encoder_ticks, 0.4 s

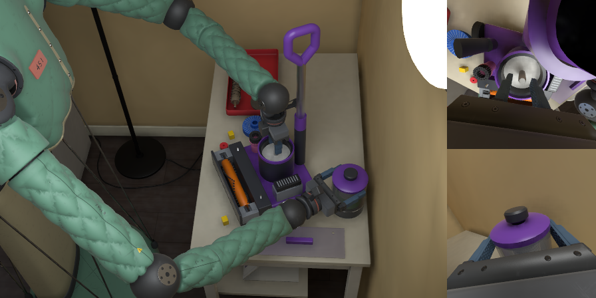R joints 42 27 -77 70 -93 -29 150, 930 -54 125, 86 50 1, 50 -86 -1, 100. L joints 43 29 -64 97 50 -93 78, 717 67 161, 0 0 -100, 34 -94 0, 36. Torso joints 865. Base. Camera 692 -1118 1652, -7 62 -78, 100 1 -8
2528,2359,1166,2843,985,1720,3750,100,2539,2376,1318,3156,2616,987,2930,36,865,0,0,2048

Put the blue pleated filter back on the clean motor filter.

2526,2360,1166,2842,987,1722,3754,90,2527,2460,1345,3279,2652,948,2957,50,864,0,0,2048
